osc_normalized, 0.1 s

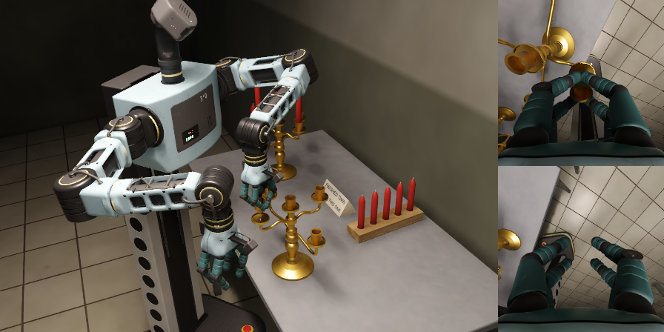R 473 -399 1089, 0 0 -100, -13 -99 0, 28, tips 19 -22 131, 19 22 131, -19 22 131, -19 -23 131. L 355 -62 1032, 1 0 -100, -24 -97 -1, 0, tips 19 5 130, 19 -6 130, -19 -8 129, -19 8 130. Base. Camera 993 -1059 1828, -48 72 -50, 85 52 -7

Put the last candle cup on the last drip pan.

[0.000, 0.000, 0.000, 0.000, 0.000, 0.000, 0.50, 0.000, 0.000, 0.000, 0.000, 0.000, 0.000, 0.000, 0.000, 0.000, 0.000, 0.000, 0.000, 0.000, -0.001, -0.003, 0.002, 0.002, 0.003, 1.00, 0.000, 0.000, 0.000, 0.000, 0.000, 0.000, 0.000, 0.000, 0.000, 0.000, 0.000, 0.000, 0.000, 0.000, 0.000]
